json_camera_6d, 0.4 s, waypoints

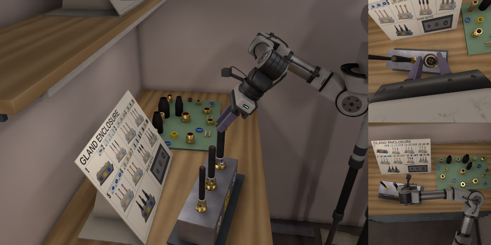R 109 5 946, -56 70 45, 8 -49 87, 36. Base. Camera 708, -1 -87 -49
{"arm": {"position": [0.109, 0.005, 0.946], "rotation": [-0.827, -0.518, -0.220, 0.077, -0.491, 0.868], "gripper": 0.036}, "base": [0.000, 0.000, 0.000]}

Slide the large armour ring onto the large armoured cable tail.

{"arm": {"position": [0.110, 0.056, 0.975], "rotation": [-0.827, -0.518, -0.220, 0.076, -0.490, 0.868], "gripper": 0.000}, "base": [0.000, 0.000, 0.000]}
